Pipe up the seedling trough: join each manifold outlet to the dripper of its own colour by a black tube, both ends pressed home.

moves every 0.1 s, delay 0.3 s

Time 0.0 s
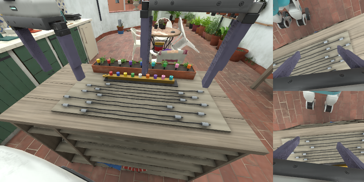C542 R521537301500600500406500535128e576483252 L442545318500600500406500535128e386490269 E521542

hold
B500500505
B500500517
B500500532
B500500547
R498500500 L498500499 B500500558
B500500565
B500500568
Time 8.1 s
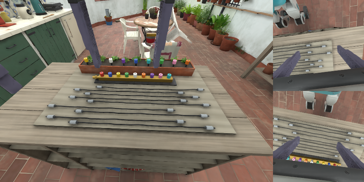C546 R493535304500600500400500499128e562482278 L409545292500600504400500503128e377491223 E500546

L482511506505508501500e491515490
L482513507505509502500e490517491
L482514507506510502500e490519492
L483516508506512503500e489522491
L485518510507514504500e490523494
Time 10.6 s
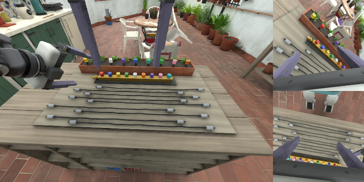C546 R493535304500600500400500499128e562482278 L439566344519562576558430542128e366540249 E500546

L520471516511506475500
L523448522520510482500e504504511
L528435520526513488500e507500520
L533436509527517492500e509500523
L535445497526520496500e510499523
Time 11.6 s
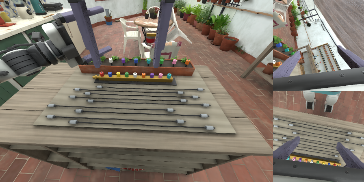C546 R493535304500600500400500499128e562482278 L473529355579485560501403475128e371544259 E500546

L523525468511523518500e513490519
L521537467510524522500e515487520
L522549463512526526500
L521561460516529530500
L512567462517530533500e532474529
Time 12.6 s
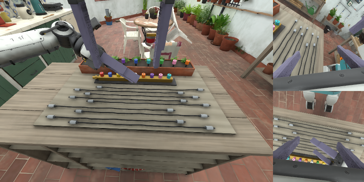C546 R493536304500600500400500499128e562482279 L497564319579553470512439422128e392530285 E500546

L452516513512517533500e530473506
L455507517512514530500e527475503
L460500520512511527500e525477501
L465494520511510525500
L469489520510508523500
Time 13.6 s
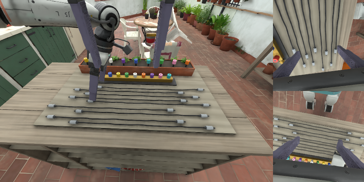C546 R493535304500600500400500499128e562482279 L455579330466593488502488401128e421504291 E500546

L490489507504502508500
L493492506503501506500
L497495503501501503500
hold
hold
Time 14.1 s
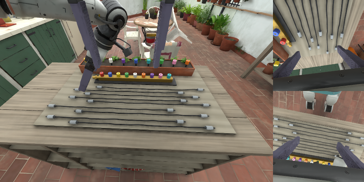C546 R493535304500600500400500499128e562482279 L446572336446584500498498400128e426499290 E500546

hold
hold
R500500502500499500500
R501499504501498500500
R502498506502497501500
R502497509503496501500e504497497
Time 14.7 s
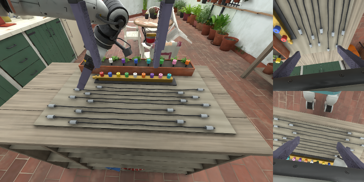C546 R493535304500600500400500499128e562482279 L445570337443582502497500400128e427499290 E500546

R503497512504495501500e504496496
R504497514505494501500e505498497
R505496517505492502500e506499497
R506494520506491502500e506498497 L500500500
R508493522507490501500e507497496
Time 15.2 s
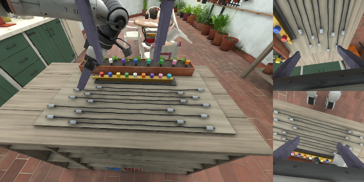C546 R494534309498600505400499491128e564481278 L445570337443582502497500400128e427499290 E500546

R509491524508489500500e508497496
R511490526509488500500e509497496
R513490529510487499500e510497495
R516491532512486497500e510498495
R521495540514485494500e511499496
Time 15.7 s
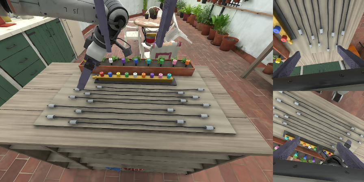C546 R498530321494598517404499472128e567480276 L445570337443582502497500400128e427499290 E500546

R530507552517485489500e511502500
R536522560518486485500e509507505
R538534560517486481500e507510508
R535538556517484479500e506510509
R521536547517480480500e505508508
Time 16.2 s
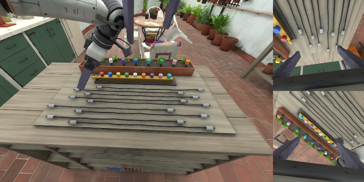C546 R509529341496592538415517450128e573480275 L445570337443582502497500400128e427499290 E500546

R494528530515477487500e502504503
R465520510513475496500e499498498
R447515493511473502500e498494495
R441516479507472505500e497493494
R442520468504472507500e497493494
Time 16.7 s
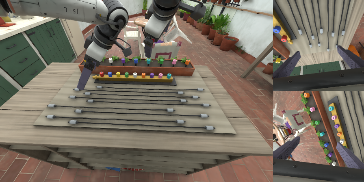C546 R518547369503574567451560437128e575484279 L445570337443582502497500400128e427498289 E500546

R449522460501475509500e497492492
R463522454496481512500e498489488
R479521453491488514500e499487484
R492522452485494514500e499486483
R499525446481495512500e498486482
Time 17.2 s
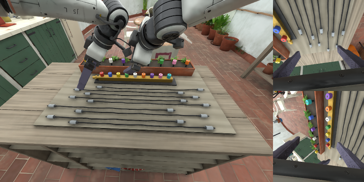C546 R489558353461565565477562425128e573480275 L445570337443582502497500400128e427499289 E500546

R498523439481489508500e498488483
R489513440490474502500e501494490
R480498452506459499500
R480491461517451497500
R488491466522449497500
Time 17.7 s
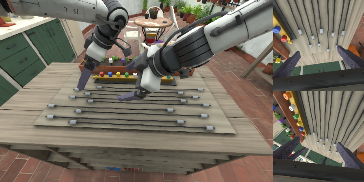C546 R486569326439569540480535409128e574474267 L445570337443582502497500400128e427499290 E500546

R499496467523450497500e513512512
R511502471522452497500e516514513
R521507477522454496500e514513511
R530511483521456495500e513513509
R537514490520458493500e512513508
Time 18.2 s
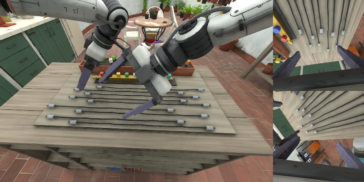C546 R480567302428569494561559448128e579477270 L445570337443582502497500400128e427499290 E500546

R543517497519460492500e511513508
R548518504517462490500e510512507
R552517511515465489500e509511506
R555515517514467488500e509511506
R556513521513469487500e509511505
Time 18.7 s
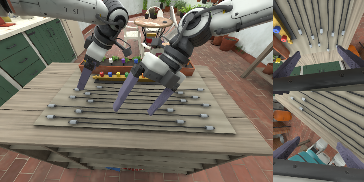C546 R500574296452584473577555533128e586484274 L445570337443582502497500400128e427499290 E500546

R556511524511472486500e508510505
R556507526509475485500e508510504
R556503527508477484500e507509503
R554500526507480484500e506509503
R551497525505483484500e506508503
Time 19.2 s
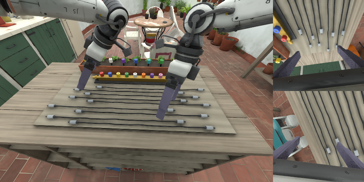C546 R530581307490597477551525582128e592491277 L445570337443582502497500400128e427499289 E500546

R549495524504485485500e505508503
R546493522503487485500e505507502
R543491519502489485500e504507502
R538490517501490486500e504506502
R534489515501492488500e503505502
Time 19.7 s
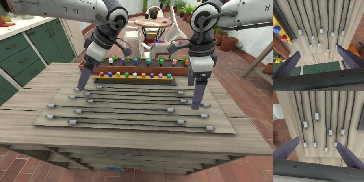C546 R559580321524597490523505597128e596496279 L445570337443582502497500400128e427499289 E500546

R531490512500494489500e504505501
R528490509500495490500e503505501
R523490508500496491500e503504501
R519492506500497492500e502503501
R515494504500498494500e501502501
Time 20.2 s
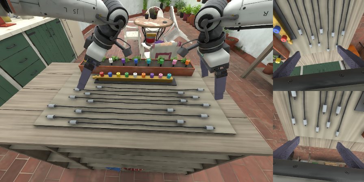C546 R579574329547588496508500600128e599500280 L445570337443582502497500400128e427499290 E500546

R511495503499499496500e501502500
R507496502500500497500e500501500
hold
R501499500
hold
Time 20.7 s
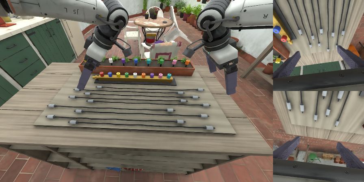C546 R588571332556583498504500600128e600501280 L445570337443582502497500400128e427499290 E500546

hold
R500500501500500500460 L500500501500500500460
R500500503500500500460 L500500503500500500460
R500501509499499500460 L500500509500500501460
R500501517 L500501517
R501503527500500500460 L501503526500500500460
R502508533500500500460 L501508533500500500460
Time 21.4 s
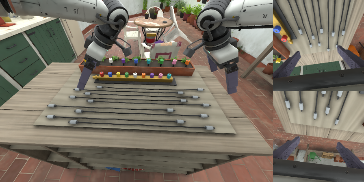C546 R588570333557582498504500600128e600501280 L445570338443582502497500400128e427499290 E500546

R501519532500500500460 L500520532501501500460
R501531528501500500460 L500532526501501500460
R501539519501499500476 L500539518
R501541510 L500541510
R500532504 L500531504
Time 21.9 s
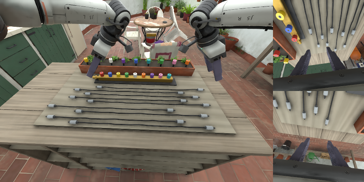C546 R589574347557582497504501600050e592506288 L445575352443582501497500400047e436507295 E500546

R499520501 L500518501
R499509500 L500507500
hold
R500500500 L500500500
hold
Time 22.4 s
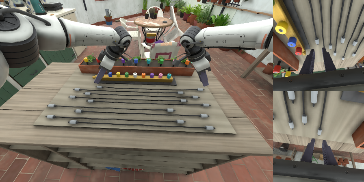C546 R589591353557582498503501600026e589516293 L445591357442582502497500400026e439518298 E500546

R500500500 L500501500
R500504500 L500504501
R500509500 L501509502
R499516500500499500500 L501516503500501500500
R499520501 L501521503e506509502
R500520500500499500500 L501520502
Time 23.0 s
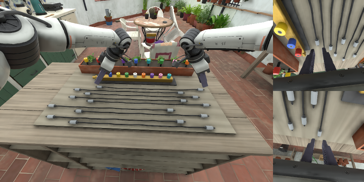C546 R589594353557582498503500600026e589517293 L445593357442582502496500400026e439519299 E500546

R500516500 L501516501
R500511500 L500512500
R499506501 L500507500
R500503500 L500503500
hold
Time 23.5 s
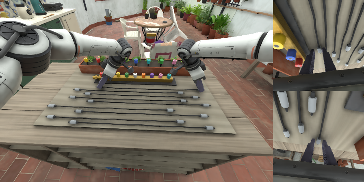C546 R589603353557582499502500600026e589521295 L446603358442582503496500400026e441524300 E500546

hold
R500502500500500500475 L500502500499500500474
hold
hold
hold
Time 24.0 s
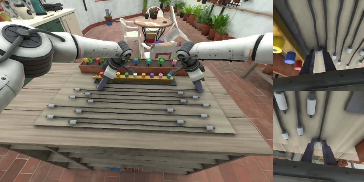C546 R589604353557582499502500600026e588522295 L446604359442582503496500400026e442525300 E500546

hold
hold
R500501500 L500501499
R500495500 L500495499
R499485500 L502485499500500499500
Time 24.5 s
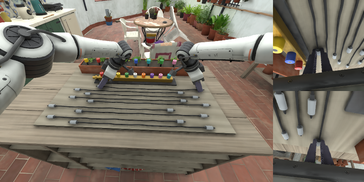C546 R588604353557582499502500600014e588522295 L446604359442582503495500400014e442525300 E500546

R496469500501501502500 L504469500501499498500
R494456500502503504500 L505457500502498496500
R494450500504505507500 L505451499504495492500
R495449500506506510500 L506449499506493489500
R495448501508507512500 L505448500507492488500
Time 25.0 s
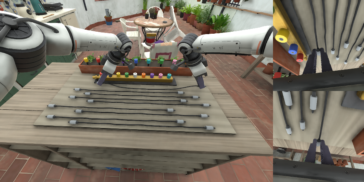C546 R587595353555583500503499600014e589518294 L447595358444583503496501400014e441521299 E500546

R496449503509509513500 L505448502507492487500
R496450506508509513500 L505450504507491486500
R495453509508508514500 L505453506508491486500
R494459513509508514500 L507460509508491486500
R493466516509509513500 L508467512508491485500
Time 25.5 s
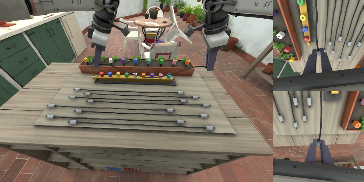C546 R584567354537593505518487598014e596507286 L450566359463593508511513401014e431505294 E500546

R492475519509509513500 L509476514508492486500
R492483521509508513500 L509483514508492486500
R492491521509508513500 L510490514508491486500
R490497520509508514500 L510496514508491486500e484499495
R487499520509508514500 L512500514508492486500e483500495
